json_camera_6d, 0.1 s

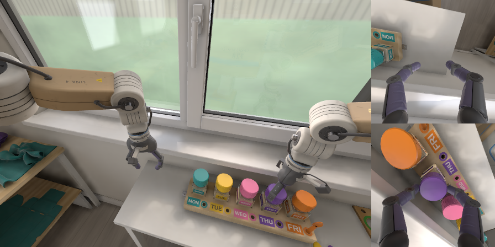R 314 233 516, 0 79 61, -82 36 -45, 55, tips 0 -36 146, 0 36 147. L -138 154 544, 0 79 61, -100 -3 4, 54, tips 0 35 146, 0 -35 147. Base. Camera 638, 0 -79 -61
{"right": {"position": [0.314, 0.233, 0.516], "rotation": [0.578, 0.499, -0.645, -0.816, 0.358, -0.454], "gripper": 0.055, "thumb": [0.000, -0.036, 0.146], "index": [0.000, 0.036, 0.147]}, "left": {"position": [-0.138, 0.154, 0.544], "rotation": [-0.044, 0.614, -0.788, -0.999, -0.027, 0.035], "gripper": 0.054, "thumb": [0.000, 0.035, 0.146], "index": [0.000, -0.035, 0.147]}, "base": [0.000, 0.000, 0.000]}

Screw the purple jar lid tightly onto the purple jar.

{"right": {"position": [0.315, 0.232, 0.516], "rotation": [0.593, 0.493, -0.637, -0.806, 0.366, -0.466], "gripper": 0.040, "thumb": [0.000, -0.034, 0.146], "index": [0.000, 0.033, 0.146]}, "left": {"position": [-0.138, 0.154, 0.544], "rotation": [-0.044, 0.614, -0.788, -0.999, -0.027, 0.035], "gripper": 0.053, "thumb": [0.000, 0.035, 0.146], "index": [0.000, -0.035, 0.146]}, "base": [0.000, 0.000, 0.000]}
